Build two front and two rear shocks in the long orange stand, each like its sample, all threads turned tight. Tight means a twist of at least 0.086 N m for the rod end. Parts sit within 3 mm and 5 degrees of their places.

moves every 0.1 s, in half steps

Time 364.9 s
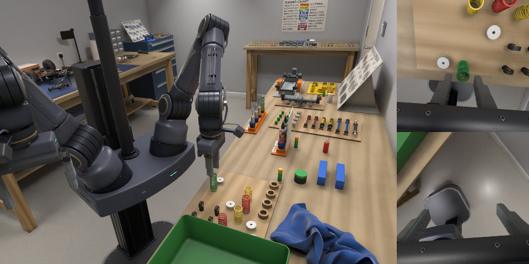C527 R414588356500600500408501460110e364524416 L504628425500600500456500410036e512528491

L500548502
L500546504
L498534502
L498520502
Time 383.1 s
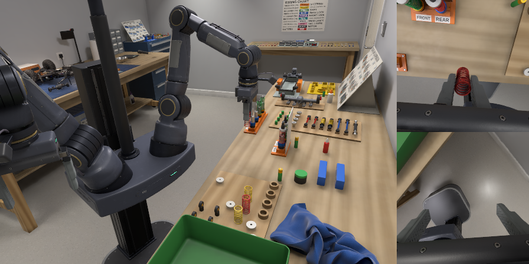C527 R414588356500600500408501460110e364524416 L542608483499600499456499410024e485520527

L534498605
L534498603
L534500603
L534500603
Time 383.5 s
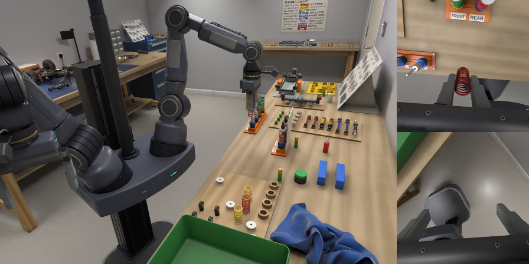C527 R414588356500600500408501460110e364524416 L549608506499600499456499410024e480519528

L534500605
L532500605
L532500603
L532498601
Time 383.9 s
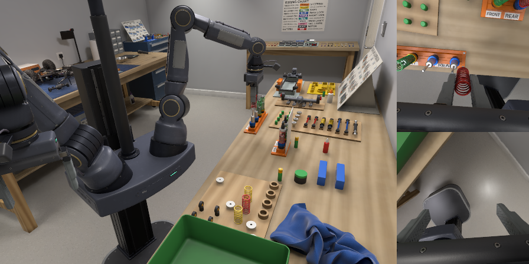C527 R414588356500600500408501460110e364524416 L557608529499600499456499410024e484519526

L530498595
L526500583
L519500560
L511500538
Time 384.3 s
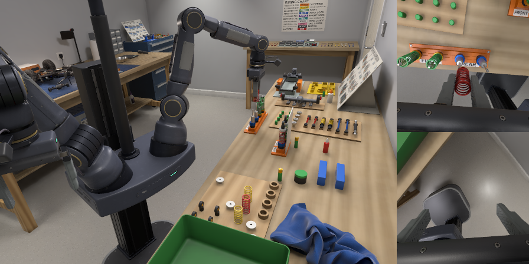C527 R414588356500600500408501460110e364524416 L562608545499600500456499410024e492521525

L506500518
hold
hold
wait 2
L498500498
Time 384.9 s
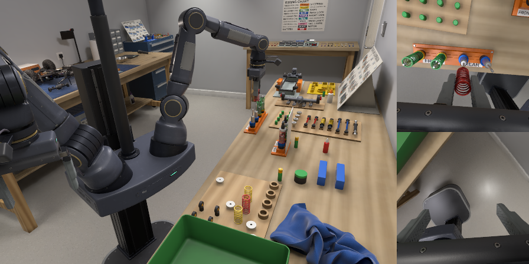C527 R414588356500600500408500460110e364524416 L562608546500600500456500410024e493521524

L496500496
hold
hold
hold
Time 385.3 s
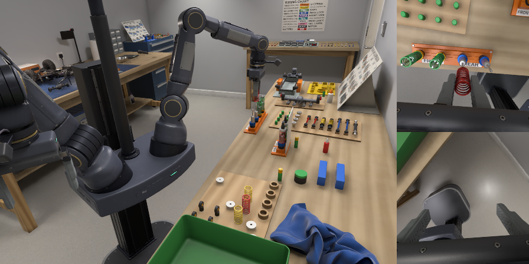C527 R414588356500600500408500460110e364524416 L562608546500600500456500410024e493521524

L500512500
L500526500
L500540500
L500546500500500498500
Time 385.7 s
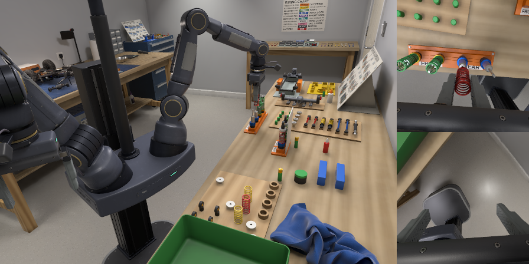C527 R414588356500600500408500460110e364524416 L562615545500600500456500410024e495522524

L498542500
L498534500
L500528502
L498526502
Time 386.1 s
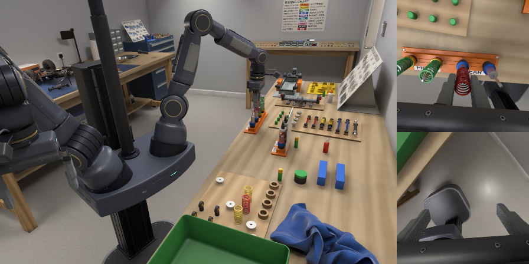C527 R414588356500600500408500460110e364524416 L563622546500600500456500410024e499523524

L498530500
L500532500
L498524500
L498514500
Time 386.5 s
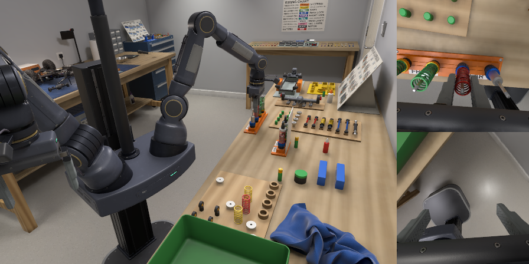C527 R414588356500600500408500460110e364524416 L562629545500600500456500410024e502524524

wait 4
L498498500500500500510
hold
hold
hold
